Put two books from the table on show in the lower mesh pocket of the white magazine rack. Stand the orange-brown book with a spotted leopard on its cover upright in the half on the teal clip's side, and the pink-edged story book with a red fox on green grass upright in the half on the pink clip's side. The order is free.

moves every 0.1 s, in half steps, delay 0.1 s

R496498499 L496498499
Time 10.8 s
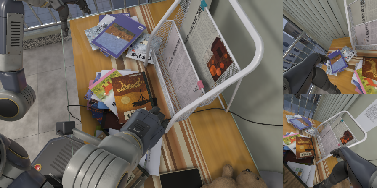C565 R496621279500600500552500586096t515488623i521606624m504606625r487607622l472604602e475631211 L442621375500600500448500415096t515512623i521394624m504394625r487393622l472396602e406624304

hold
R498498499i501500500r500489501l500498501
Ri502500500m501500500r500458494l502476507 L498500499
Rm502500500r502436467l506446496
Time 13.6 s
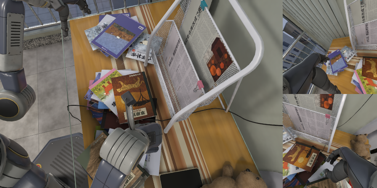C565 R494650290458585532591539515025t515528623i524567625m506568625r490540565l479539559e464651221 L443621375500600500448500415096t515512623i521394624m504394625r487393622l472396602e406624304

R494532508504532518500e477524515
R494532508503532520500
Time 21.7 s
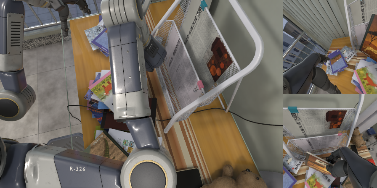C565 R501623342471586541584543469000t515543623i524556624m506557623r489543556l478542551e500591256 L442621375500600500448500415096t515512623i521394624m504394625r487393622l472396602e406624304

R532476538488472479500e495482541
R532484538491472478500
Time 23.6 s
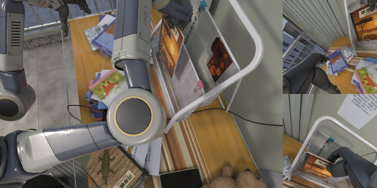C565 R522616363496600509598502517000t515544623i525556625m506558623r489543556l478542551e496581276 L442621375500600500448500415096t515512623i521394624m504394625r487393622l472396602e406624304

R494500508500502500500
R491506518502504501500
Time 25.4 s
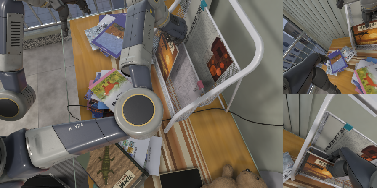C565 R522639369491599509599508512000t515544623i524556624m506558623r489543556l478542551e496593281 L442621375500600500448500415096t515512623i521394624m504394625r487393622l472396602e406624304

R497500500t505523489i497488495m499491496
Rt502509496i499495498m500497498
Rt500499500i500501500m500501500
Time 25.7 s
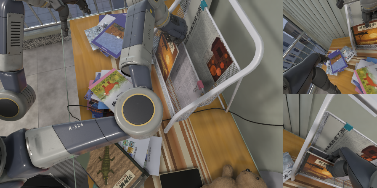C565 R522639369491599509599508512000t515543623i524556625m506558623r489543556l478542551e496593282 L442621375500600500448500415096t515512623i521394624m504394625r487393622l472396602e406624304

Rt500498500i500502500m500502500
Rt500497500i500503500m500503500
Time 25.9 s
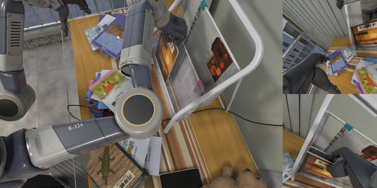C565 R522639369491599508599508512002t515541623i524557625m506560623r489543556l478542551e496593282 L442621375500600500448500415096t515512623i521394624m504394625r487393622l472396602e406624304

Rt500497500i500504500m500504500
Rt500490500i500506500m500506501r500499502l500500502
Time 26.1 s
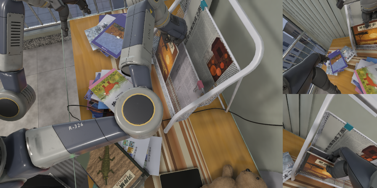C565 R522640369491599508599508512006t515540623i524559625m506561623r489543556l478542551e496593282 L442621375500600500448500415096t515512623i521394624m504394625r487393622l472396602e406624304

Rt500491501r500498506l501498505
Rt500492501i500504501m500501502r500498504l500499503
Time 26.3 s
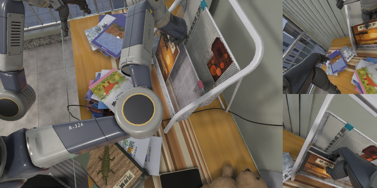C565 R522640369491599508599508512013t515536623i524562625m506564624r490543557l478542552e496593282 L442621375500600500448500415096t515512623i521394624m504394625r487393622l472396602e406624304

Rr500498506l501498505
Ri500500501r500499505
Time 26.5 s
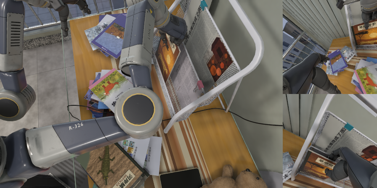C565 R522640369491599508599508512019t515531624i524565625m506566625r490541560l478541555e496593282 L442621375500600500448500415096t515512623i521394624m504394625r487393622l472396602e406624304

hold
Rl500500502
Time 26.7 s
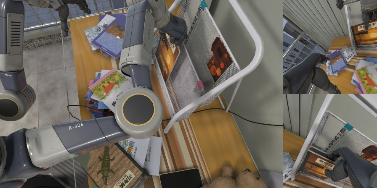C565 R522640369491599508599508512020t515530624i524565626m506565625r490540565l479539558e496593282 L442621375500600500448500415096t515512623i521394624m504394625r487393622l472396602e406624304

Rr500500501
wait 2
R500490497
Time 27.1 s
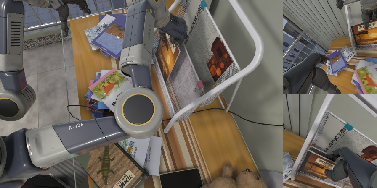C565 R522639369491599508599508512020t515530624i524564626m506565625r490540566l478539559e496593282 L442621375500600500448500415096t515512623i521394624m504394625r487393622l472396602e406624304

R504480498
R508472499
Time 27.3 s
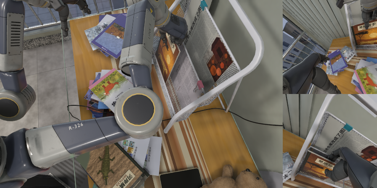C565 R523638369491599508599508512020t515530624i524564626m506565625r490540566l478540559e496592282 L442621375500600500448500415096t515512623i521394624m504394625r487393622l472396602e406624304

R510468500
R504462498
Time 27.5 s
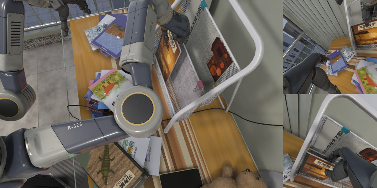C565 R524635368491599508599508512020t515530624i524564626m506565625r490540566l478540559e496592282 L442621375500600500448500415096t515512623i521394624m504394625r487393622l472396602e406624304

R498456493500500503500t500496501i500503500m500503500e497478500
R482458484500502507500t500494501i500505500m500505500e499474492
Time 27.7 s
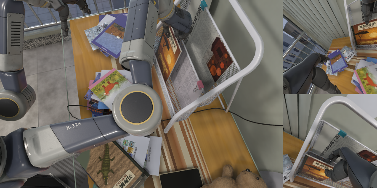C565 R524630368490599509599509512021t515529624i524565626m506565626r490540566l478540559e496588282 L442621375500600500448500415096t515512623i521394624m504394625r487393622l472396602e406624304

R463464473500504510500t500495500
R444476461498506516500
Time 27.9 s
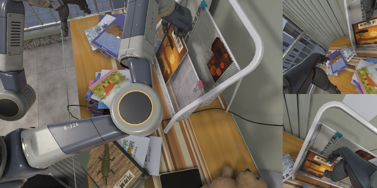C565 R522627366487599509599512511027t515526625i524568626m506568625r490540566l478540559e496587281 L442621375500600500448500415096t515512623i521394624m504394625r487393622l472396602e406624304

R432490455498508523500
R426506448499510529500
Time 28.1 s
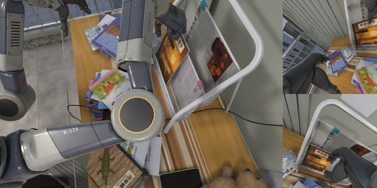C565 R515625362481598509598519509030t514525624i524569626m506569626r490540566l478540559e497586278 L442621375500600500448500415096t515512623i521394624m504394625r487393622l472396602e406624304

R428520442498512533500e513524462
R438538442497512535500e512536459
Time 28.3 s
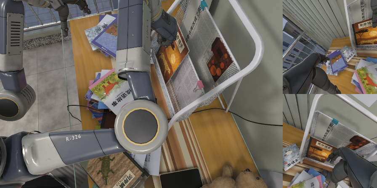C565 R505627354467594510594533503030t514524624i524569626m506570626r490540566l478540559e499589272 L442621375500600500448500415096t515512623i521394624m504394625r487393622l472396602e406624304

R449554445498512533500e511548458
R462572447498512533500e508560452 Le500502503
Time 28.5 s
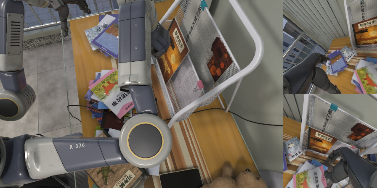C565 R500631350459591511591541500030t514524624i524569626m506570626r490540566l478540559e499591269 L442621375500600500448500415096t515512623i521394624m504394625r487393622l472396602e406624304

R472584447498512533500
R476590448498510530500
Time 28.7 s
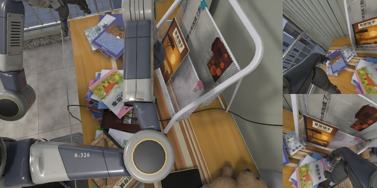C565 R496639344448585513585552496030t514524624i524569626m506570626r490540566l478540559e500598264 L442621375500600500448500415096t515512623i521394624m504394625r487393622l472396602e406624304

R478592449498510530500
R479592450499510532500e486570448
